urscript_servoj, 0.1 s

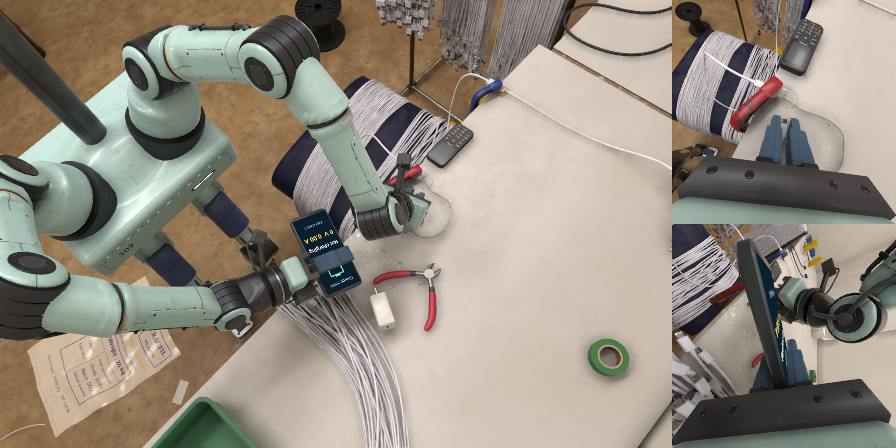R joints -6 52 11 108 108 36 -73, 405 156 107, 27 90 -34, 27 26 92, 13. L joints 2 48 -7 90 117 -61 143, 397 361 22, -16 60 -79, 97 26 0, 12. Torso joints 308. Camera 690 -8 986, -35 21 -91, 71 69 -12
servoj([-0.1039, 0.9005, 0.1890, 1.8831, 1.8894, 0.6349, -1.2694]) # right
rq_move(221) # right
servoj([0.0350, 0.8302, -0.1275, 1.5707, 2.0413, -1.0669, 2.4998]) # left
rq_move(222) # left
set_torso([0.308])

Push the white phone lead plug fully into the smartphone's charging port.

servoj([-0.1040, 0.8997, 0.1892, 1.8832, 1.8883, 0.6342, -1.2670]) # right
rq_move(255) # right
servoj([0.0363, 0.8363, -0.1284, 1.5683, 2.0397, -1.0635, 2.5028]) # left
rq_move(228) # left
